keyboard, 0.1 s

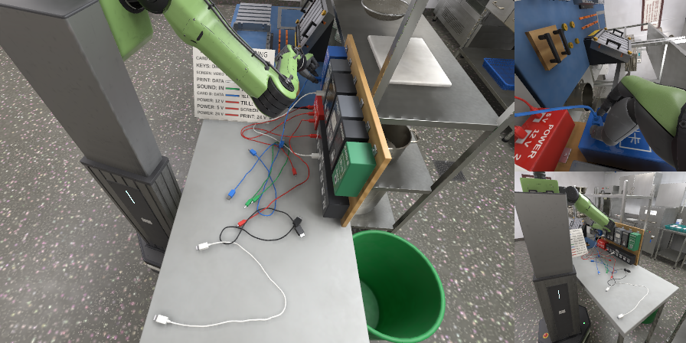R 251 603 939, 73 68 -1, 6 -6 100, 9, tips 17 32 123, 16 68 126, 7 45 64, -10 43 56. Base. Camera 1628, 2 79 61, 100 -2 0

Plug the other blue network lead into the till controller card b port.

> z5 thumb -1 -1 0 middle 0 1 1 ring 0 -1 2 B 0 0 0.1
